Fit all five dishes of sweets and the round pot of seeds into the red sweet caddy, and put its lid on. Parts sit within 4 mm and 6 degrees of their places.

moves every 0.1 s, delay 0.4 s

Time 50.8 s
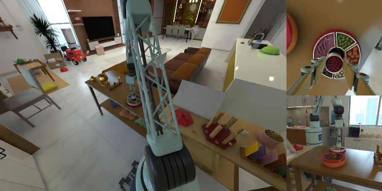C540 R473670460499600501473501404053e492490392

R500501500
R500503500
R500507500
R501513500
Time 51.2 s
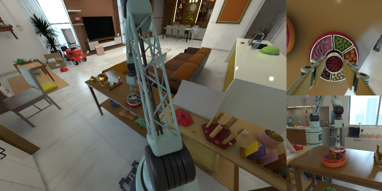C540 R474670459500600500473500404053e492490392

R501519500
R500521500
R500519500
R500514500
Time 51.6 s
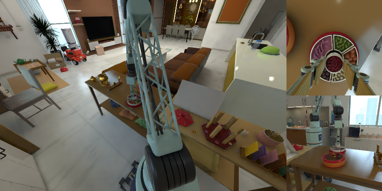C540 R474671459500600500473500404053e492491393

R500508500500500500520
R500502499
hold
hold
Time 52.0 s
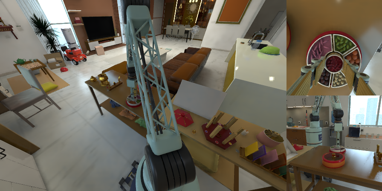C540 R474680459500600500473500404053e491496397

R500500500
hold
hold
R500496501
